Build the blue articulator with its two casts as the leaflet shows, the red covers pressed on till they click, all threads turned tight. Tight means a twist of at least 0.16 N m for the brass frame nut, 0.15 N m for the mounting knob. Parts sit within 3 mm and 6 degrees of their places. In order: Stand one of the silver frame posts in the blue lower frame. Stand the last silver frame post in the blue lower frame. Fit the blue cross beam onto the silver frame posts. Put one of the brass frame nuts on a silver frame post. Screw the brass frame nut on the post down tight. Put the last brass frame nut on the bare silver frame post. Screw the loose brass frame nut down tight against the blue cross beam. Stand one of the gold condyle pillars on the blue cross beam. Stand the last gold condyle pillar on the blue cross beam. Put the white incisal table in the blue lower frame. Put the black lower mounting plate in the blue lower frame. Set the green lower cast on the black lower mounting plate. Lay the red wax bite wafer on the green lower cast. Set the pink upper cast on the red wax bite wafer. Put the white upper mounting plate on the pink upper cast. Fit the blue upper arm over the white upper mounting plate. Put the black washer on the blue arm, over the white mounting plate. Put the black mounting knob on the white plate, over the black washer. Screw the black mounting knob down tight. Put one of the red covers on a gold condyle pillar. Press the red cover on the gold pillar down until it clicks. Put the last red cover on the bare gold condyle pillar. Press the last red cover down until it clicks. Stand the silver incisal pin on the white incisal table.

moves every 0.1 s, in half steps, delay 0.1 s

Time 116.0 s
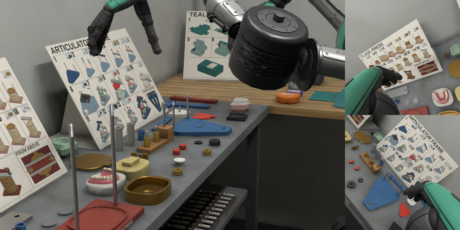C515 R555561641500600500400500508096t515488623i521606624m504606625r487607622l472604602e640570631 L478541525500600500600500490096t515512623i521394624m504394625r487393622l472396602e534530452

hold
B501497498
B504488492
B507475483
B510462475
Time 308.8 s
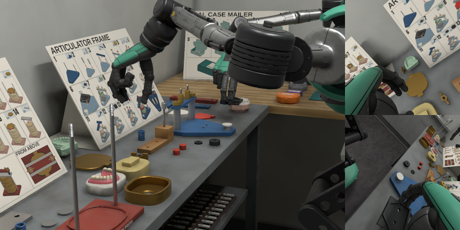C515 R539600660494600502466500406055t515512624i524582625m506582625r490542556l478542551e625540704 L477576566500600500592500461036t515478624i524428626m506428625r490460566l478460559e535537478

R434498424500508502500
R436508426500508502500
R440516429500508502500
R455526444e435492481
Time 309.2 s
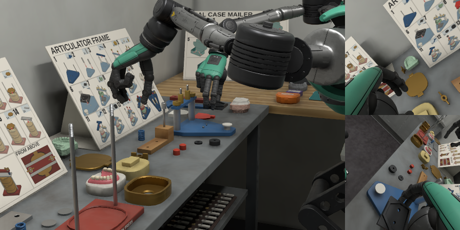C515 R526601645494600503460500408055t515512624i524582625m506582625r490542556l478542551e608537701 L477576566500600500592500461036t515478624i524428626m506428625r490460566l478460559e535538478

R471534463500504502500t502515498m499493499r500501500e457502486
R485530483e480508494
Re496506500
hold
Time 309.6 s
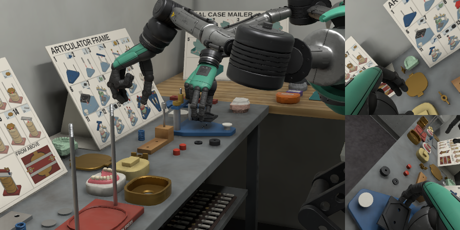C515 R521607638494600503458500409055t515512624i523582625m506582625r490543556l478542551e602538699 L477576566500600500592500461036t515478624i524428626m506428625r490460566l478460559e535538478

hold
R500500500
hold
hold
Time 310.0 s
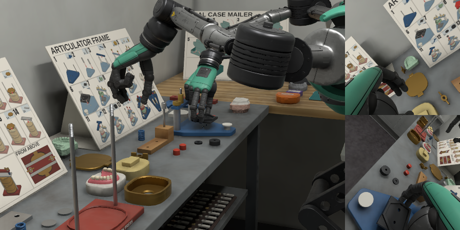C515 R521607638493600503458500409055t515512624i523582625m506582625r490543556l478542551e602538699 L477576566500600500592500461036t515478624i524428626m506428625r490460566l478460559e535538478

hold
R500502500
R502506502498498498500
R502508502498496496500
R500508502499496494500t500515498i500491499
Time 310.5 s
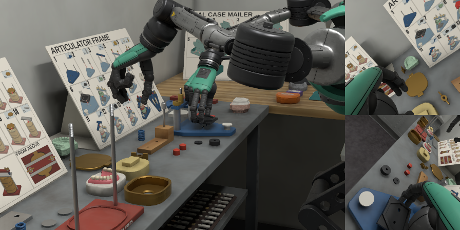C515 R521608638495600502459500409055t515512624i523582625m506582625r490543556l478542551e601539699 L477576566500600500592500461036t515478624i524428626m506428625r490460566l478460559e535538478

R500510502498498496500
R500510502
R500498500
hold
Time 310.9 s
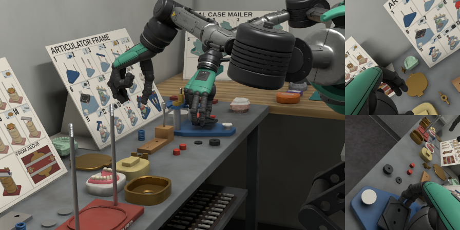C515 R521609638496600501460500408055t515511624i524581625m506582625r490543556l478542551e601540699 L477576565500600500592500461036t515478624i524428626m506428625r490460566l478460559e535538478

hold
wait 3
R502498502
R504498502500502498500
hold
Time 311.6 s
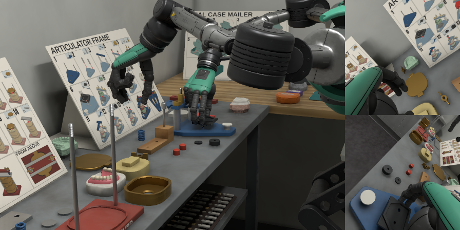C515 R521608639497600501460500408055t515511624i524581625m506582625r490543556l478542551e601539699 L477576566500600500592500461036t515478624i524428626m506428625r490460566l478460559e535538478

R502504500
R502508500
R500512498
R500512500
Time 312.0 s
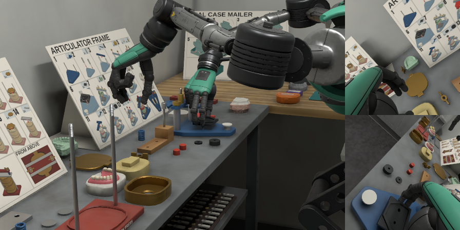C515 R521610639497600502459500409055t515511624i524581625m506582625r490543556l478542551e601540699 L477576566500600500592500461036t515478624i524428626m506428625r490460566l478460559e535538478

R500510500
R500506500
R500506500
R500500500
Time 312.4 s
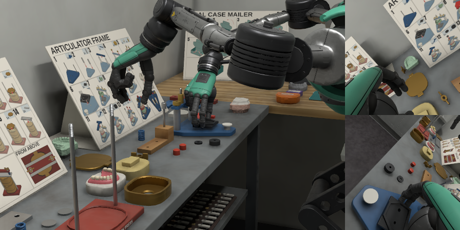C515 R521611638497600502459500409055t514511624i524581625m506582625r490543556l478542551e601540699 L477576565500600500592500461036t515478624i524428626m506428625r490460566l478460559e535538478

hold
hold
hold
hold
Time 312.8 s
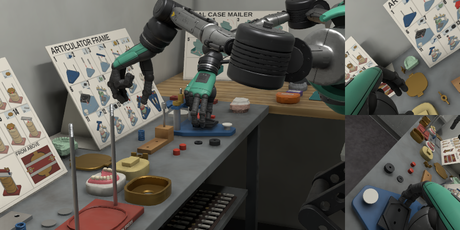C515 R521611638497600502460500409055t514511624i524581625m506582625r490543556l478542551e601540699 L477576566500600500592500461036t515478624i524428626m506428625r490460566l478460559e535538478

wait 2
R498500498
hold
R500500498
hold
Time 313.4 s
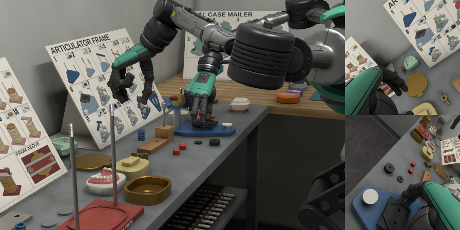C515 R521611638497600502459500409055t514511624i524581625m506582625r490543556l478542551e600540699 L477576566500600500592500461036t515478624i524428626m506428625r490460566l478460559e535538478

R502502500
R502502502
R502502504
Rt502515499i499492500
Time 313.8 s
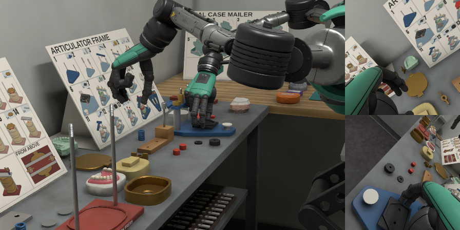C515 R521611638497600502460500409055t514512624i524581625m506582625r490543556l478542551e601541699 L477576565500600500592500461036t515478624i524428626m506428625r490460566l478460559e535538478

R498500504
hold
R496502500
hold
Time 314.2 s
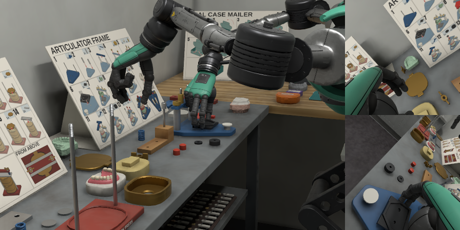C515 R521611638497600502460500408055t515512624i524582625m506582625r490543556l478542551e600541699 L477576565500600500592500461036t515478624i524428626m506428625r490460566l478460559e535538478

R498500498
hold
R500500500
hold
R500500502
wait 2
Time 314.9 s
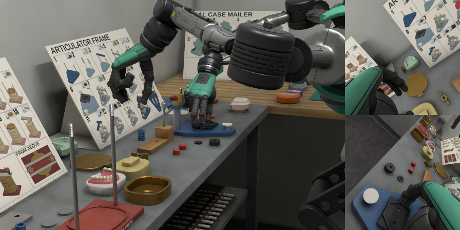C515 R521611638497600502460500409055t515512624i524582625m506582625r490543556l478542551e600541699 L477576565500600500592500461036t515478624i524428626m506428625r490460566l478460559e535538478

hold
R500500500
R502500498500502502500
hold
R502502500
R500504500
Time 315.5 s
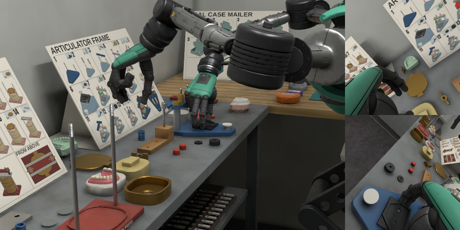C515 R521612638496600502459500409055t515512624i524582625m506582625r490543556l478542551e601541699 L477576566500600500592500461036t515478624i524428626m506428625r490460566l478460559e535538478

R500504500
hold
R500500500
hold
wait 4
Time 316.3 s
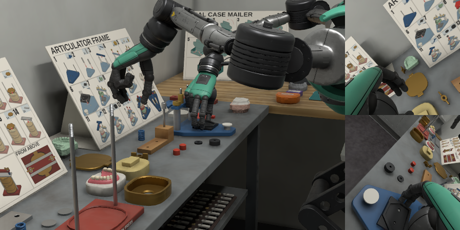C515 R521612638496600502459500409055t515511624i524582625m506582625r490543556l478542551e601541699 L477576566500600500592500461036t515478624i524428626m506428625r490460566l478460559e535538478

R502500500t500510499i500495500m500496500 L489504507t500504500i500496500m500496500
R502498500t500502500i500499500m500499500 L477512516t500510500i500490500m500490500
Rt500499500i500501500m500501500 L462522527t500515500i500485499m500485500
Rt501498500i500501500m500501500 L449528534t500516500i500484500m500484500
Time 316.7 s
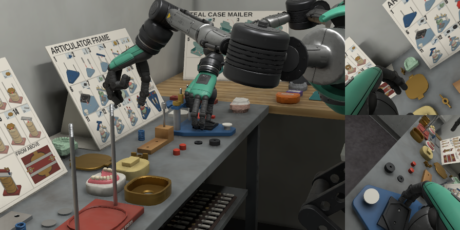C515 R522612638496600502459500409057t514510624i524583625m506583626r490543556l478542551e601541699 L472578568500600500592500461053t515487624i524419626m506419625r490460566l478460559e532537481

Rt501498500i500502500m500502500 L434536545
R500498500t501498500i500503500m500503500 L421542552i500495500m500495500
R504488498t500495500i500505500m500505500r500499502l500499501 L415546555500498502500e456504575
R510476495t500496500r500500504l501498505 L415546555e459502581
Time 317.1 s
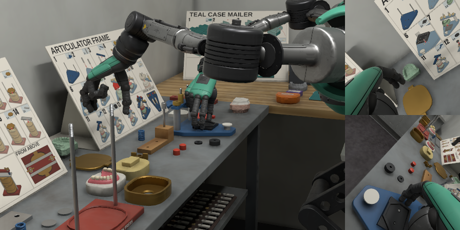C515 R522611638496600502459500409063t515507624i524586626m506586626r490543556l478541551e601541699 L457587578501600500592499462075t515498624i524408625m506408625r490460566l478460559e523538495

R515456493r500499505l500499504 L413544551
R514440495m501501500r500497505l501498504 L414544547
R508434497r500497504l501499504 L416542541502498502500
R504436504500504500500r500498503l501499504 L423538536
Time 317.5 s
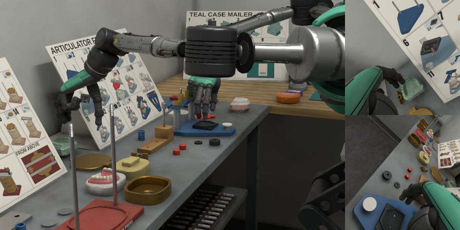C515 R524600637496600502459500409069t515505624i524588626m506589626r490540562l479539556e605537700 L439596588501600500593499462075t515498624i524408625m506408625r490460566l478460559e516542513

R509448539500522498500t500501500r500500502e541480510 L438530527
R518462578500540498500r500500502e571486516 L456522518
R523470602498552498500l500500501e587500517 L477508510
R527474609498556498500e591510516
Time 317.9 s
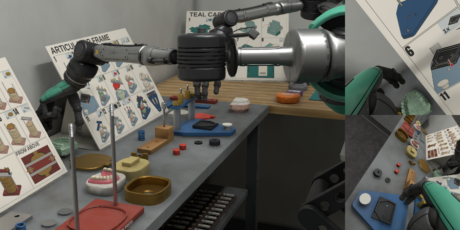C515 R527591651497600502438500421068t515505624i524588626m507589626r490540565l479539559e617535703 L429601592501600500593499463075t515498624i524408625m506408625r490460566l478460559e514546524

R525476608498558500500e586514507
R525476608500556500500e578518501 L500500498
R525476608500556498500e568518498
R525476610500556498500e558520497
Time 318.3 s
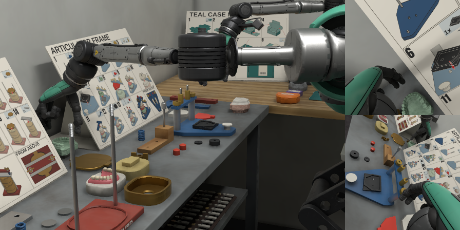C515 R532586673499600502412500453068t515505624i524588626m507589626r490540565l479539559e634539704 L429601592500600500593500463075t515498624i524408625m506408625r490460566l478460559e514546524

R525476610500558498500e551518494
R525476610500558498500
R525474608500556500500
R523474608500556500500
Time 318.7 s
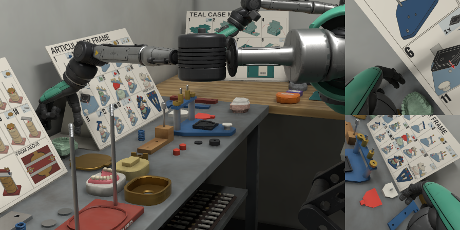C515 R537581696500600501400500492068t515505624i524588626m507589626r490540565l479539559e644542703 L429601592500600500593500463075t515498624i524408625m506408625r490460566l478460559e514546524

R523474608500556500500
R523476606500556500500
R520480592500548500500
R516484570500536500500
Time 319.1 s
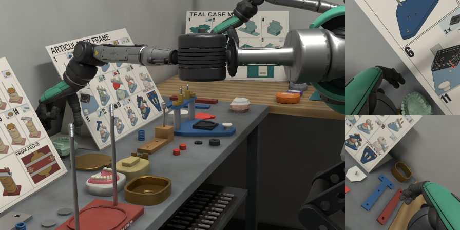C515 R541577717500600499405500530068t515505624i524588626m507589626r490540565l479539559e647544702 L429601592500600500593500463075t515498624i524408625m506408625r490460566l478460559e514546524

R507490539502520498500
hold
hold
hold
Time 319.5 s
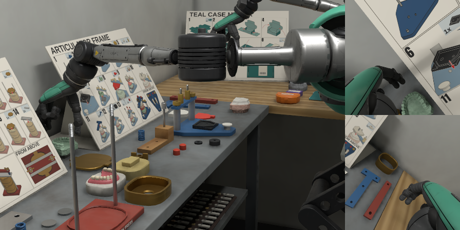C515 R542576722501600500408501539068t515505624i524588625m507589626r490540565l479539559e647543702 L429601592500600500593500463075t515498624i524408625m506408625r490460566l478460559e514546524

R502500500
hold
L500510500500498500500
L500528500500496498500
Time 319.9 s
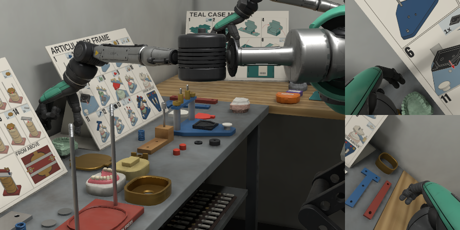C515 R542576723501600500408500538068t515505624i524588626m507589626r490540565l479539559e647543702 L429601592500600500593500463075t515498624i524408625m506408625r490460566l478460559e514546524

L500544500
L500548500
L500540500
L500528500
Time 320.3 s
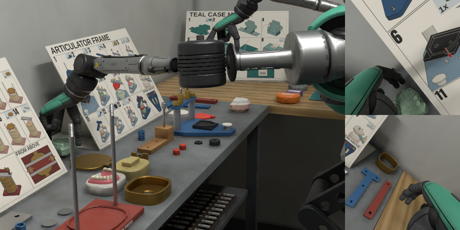C515 R542576723501600500408501538068t515505624i524588625m507589626r490540565l479539559e647543702 L429611592501600500593499464075t515498624i524408625m506408625r490460566l478460559e514550526

L500514500
L500506500
L500502498
hold
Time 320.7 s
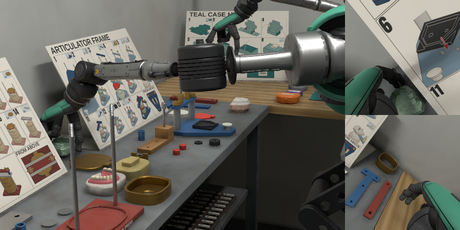C515 R542576723501600500408500538068t515505624i524588626m507589626r490540565l479539559e647543702 L429613592501600500593499464075t515498624i524408625m506408625r490460566l478460559e514551526

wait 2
Lt500493500i500505500m500505500
hold
Lt500493500i500505500m500505500
Lt500494500i500505500m500505500
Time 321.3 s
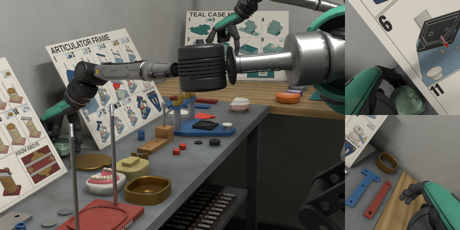C515 R542576722501600500408501538068t515505624i524588626m507589626r490540565l479539559e647543702 L429613592501600500593499464065t515492624i524413625m506412625r490460566l478460559e514551526

Lt500495500i500505500m500505500
Lt500496500i500505500m500505500
Lt500501500i500505500m500505500
Li500501500m501500500
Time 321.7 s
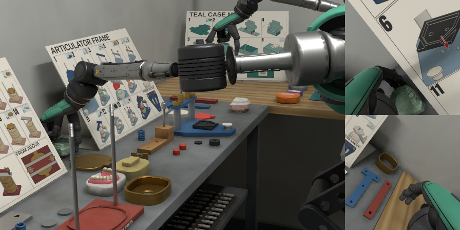C515 R542576722501600500408501538068t515505624i524588626m507589626r490540565l479539559e647543702 L429613592501600500593499464056t515488624i524418625m506417625r490460566l478460559e514551526

Lt500492500i499503500m500503500r500500499
Lt501481499i499506500m500506499r500500497l500500498
Lt502475497i499509499m499510498l501500497
Lt502478497i499510499r500500497
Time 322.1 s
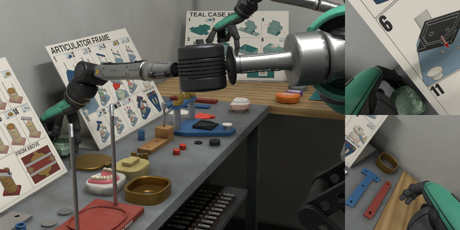C515 R542576722501600500408500538068t515505624i524588626m507589626r490540565l479539559e647543702 L429613592501600500593499464054t515487625i524419626m506418625r490460564l478460558e514551526

Lt501478496i499512498m500512497r500500497l501499498
Lr500500497l500500498
Li499512499r500500497l500500498
Lt501477496r500500497l500500498
hold
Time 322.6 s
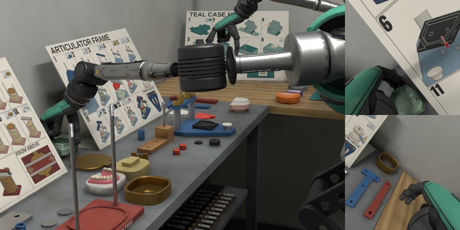C515 R542576722501600500408501538068t515505624i524588626m507589626r490540565l479539559e647543702 L429613592501600500593499464053t515486625i524419625m506419625r491460559l479460554e514551526

Lr500499498l500499498
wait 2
L500498500m500511498r499499499l500499499
L500494500e500490500
L502486500
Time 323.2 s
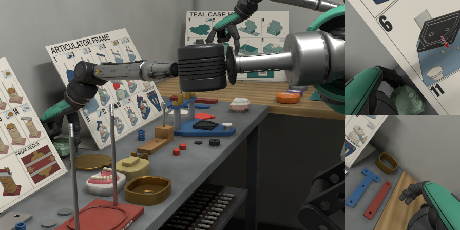C515 R542576722501600500408501538068t515505624i524588626m507589626r490540565l479539559e647543702 L429613592501600500593499464053t515486625i524419626m506419625r490459557l478458552e514551526

L502474500500498500500r500499499l500500499
L510462497500496500500
L523452492500494500500
L544450484500486500500
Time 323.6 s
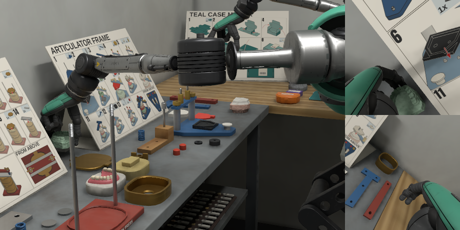C515 R542576723501600500408501538068t515505624i524588626m507589626r490540565l479539559e647543702 L430607592501600500594499466053t515486625i524419626m506418625r490458556l478458551e514548525

L564450477500476500500
L585458471500468500500e514462433
L599468466500464498500e518468433
L605482463498462498500e517478445
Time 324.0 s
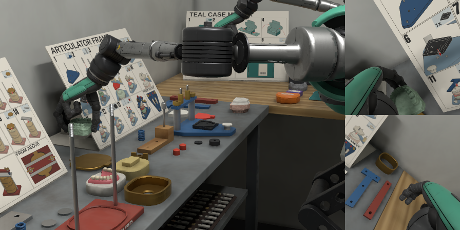C515 R542576722501600500408501538068t515505624i524588626m507589626r490540565l479539559e647543702 L447597586500600501599500487053t515486625i524419626m506419625r490458556l478458551e517540509

L608492461498460498500e516484455
L607496463498458498500
L607498463498458498500
L607500463498458498500
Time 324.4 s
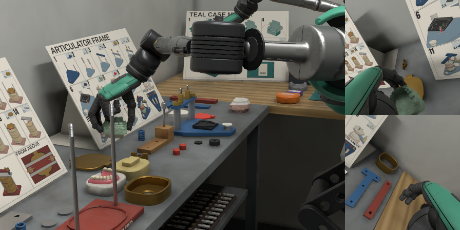C515 R542576722501600500408501538068t515505624i524588626m507589626r490540565l479539559e647543702 L467597579500600501599500513053t515486625i524419626m506419625r490458556l478458551e520538501

L607504463500460496500e509494483
L601506464500460496500
L593508468498458498500
L581518473498458498500
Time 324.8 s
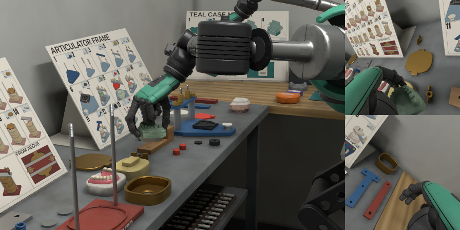C515 R543576722501600500408500538068t515505624i524588626m507589626r490540565l479539559e647543702 L491597571499600502590500544053t515486625i524419626m506419625r490458556l478458551e522538497

L566528477498462496500
L546538484498466496500
L531544491498470498500e488516525
L514544497498478498500e488514523
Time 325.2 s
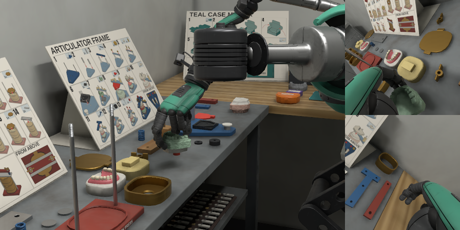C515 R542576722501600500408500538068t515505624i524588626m507589626r490540565l479539559e647543702 L501605568500600501576499565053t515486625i524419626m506419625r490458556l478458551e520541500

L506538499498486498500e493514517
L500528500e495512510
L500518500500498500500e498506506
L502514500
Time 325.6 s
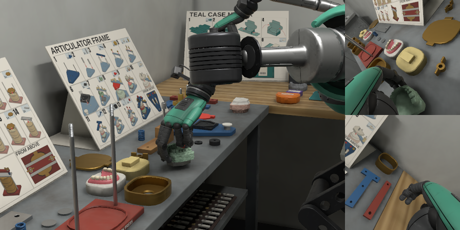C515 R542576722501600500408501538068t515505624i524588626m507589626r490540565l479539559e647544702 L502612567501600501572499570053t515486625i524419626m506419625r490458556l478458551e519544502

L500506500
hold
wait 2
L500500500t501488498i500506499m500506499
L500502500t500499500i500501500m500501500
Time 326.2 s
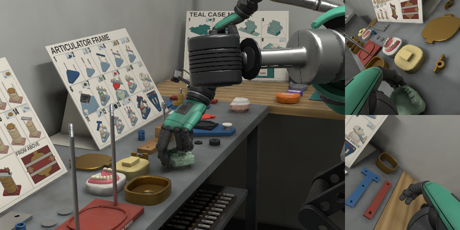C515 R542576722501600500408501538068t515505624i524588626m507589626r490540565l479539559e647544702 L501613567501600501572499570053t515486624i524419626m506418625r490458556l478458551e519544502

Lt500501500i500499500m500499500
L502500500t500501500i500498500m500498500
Lt500501500i500497500m500498500
L500498500t500502500i500497500m500497500
L500486500t500508500i500492500m500492500r500501504l500501503
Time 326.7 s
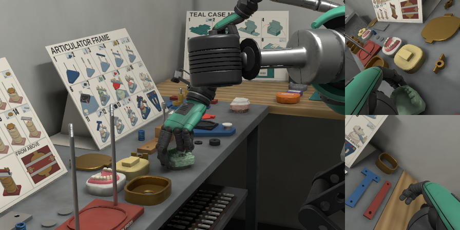C515 R542576722501600500408501538068t515505624i524588625m507589626r490540565l479539559e647544702 L502613568501600501572499570058t515489624i524416625m506416625r490458556l478458551e519544503

L500472500t500513500i500488500m500487500
L502454500t500515500i499487500m500487500r500501507l501502506
L502446500500502500500l500501504e504466494
L500454500500516500500r500500504l500500503e509458485
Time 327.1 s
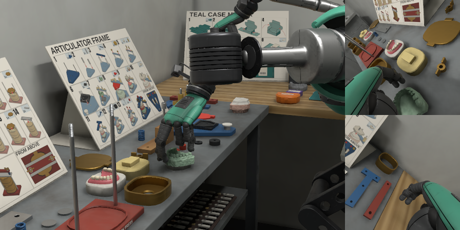C515 R542576722501600500408501538068t515505624i524588626m507589626r490540565l479539559e647544702 L502606568500600501572499570086t515503625i524402626m506402626r490459562l478460555e519540502

L500470500500534498500r500500502l500500502e514470473
Re502496500 L500486500500552498500r500500502e520486457
L502496500500564498500
L502496500500570500500l501500501
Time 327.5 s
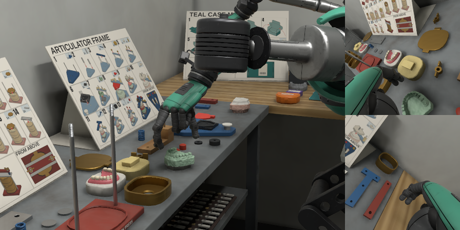C515 R542576723501600500408500538068t515505624i524588625m507589626r490540565l479539559e647543702 L502601568502600501588498547091t515506624i523401626m506401625r490459565l478460558e523536494

L504500498500570498500r500500501
L502500500500570498500
L500500502500568498500
L502500500500568498500l500501501
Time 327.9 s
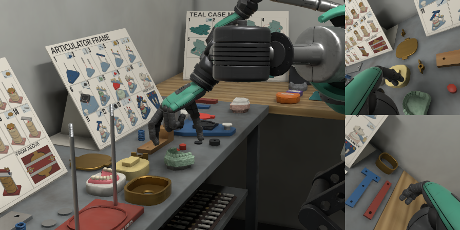C515 R542576722501600500408501538068t515505624i524588626m507589626r490540565l479539559e647543702 L502601568503600499600497505091t515506624i523401626m506401625r490459566l479460559e529538484

L502500500502570498500
L502500500502570498500
L500500500502568498500
L500500500500558498500
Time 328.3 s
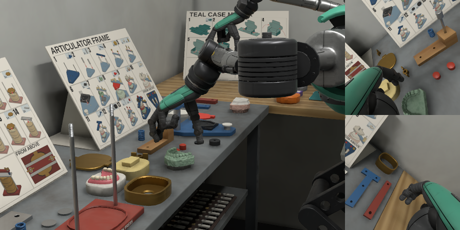C515 R542576722501600500408500538068t515505624i524588626m507589626r490540565l479539559e647543702 L503601568504600497587495451091t515506624i523401626m506401625r490460566l479461560e540543473

L500500500500546500500
L500498500502526500500
hold
hold
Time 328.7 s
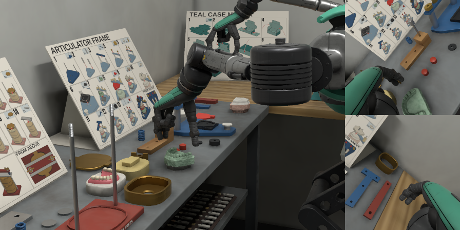C515 R542576722501600500408501538068t515505624i524588626m507589626r490540565l479539559e647543702 L503600568503600497570495429091t515506624i523401626m506401625r490460566l479461560e543544471

hold
hold
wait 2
L502520500498502498500t500496500i500504500m500505500
L502540500498504498500
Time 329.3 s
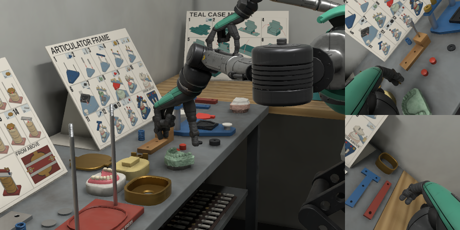C515 R542576722501600500408500538068t515505624i524588625m507589626r490540565l479539559e647543702 L503602568504600497570495429089t515505625i523402626m506401625r490460566l479461560e542544471

L500550500t500496500i501504500m500505500
L500546500500502500500t500496500i501504500m500505500
L502534500t500496500i500504500m500505500
L502522500t500496500i500504500m500505500
